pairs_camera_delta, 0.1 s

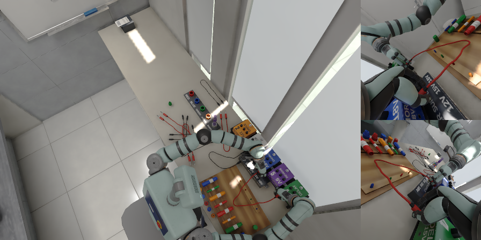R 550 428 1312, 7 43 90, -52 -75 40, 7, tips 14 30 104, 18 50 105, 1 50 105. L 461 307 1378, 8 42 90, -48 -78 41, 21, tips 13 -23 104, 18 -56 105, 3 -55 105. Base. Camera 1509, -8 -42 -90

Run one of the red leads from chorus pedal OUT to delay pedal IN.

R: position x=+6 y=-2 z=+2 rotation rx=-0.1 ry=+0.2 rz=+0.1 grip=-7 thumb thumb_x=+4 thumb_y=+38 thumb_z=-24 index index_x=-3 index_y=-29 index_z=-17 middle middle_x=+3 middle_y=-15 middle_z=-7 | L: position x=+1 y=+0 z=+1 grip=-1 thumb thumb_x=+0 thumb_y=+0 thumb_z=+0 index index_x=+0 index_y=+0 index_z=+0 middle middle_x=+0 middle_y=-1 middle_z=+0
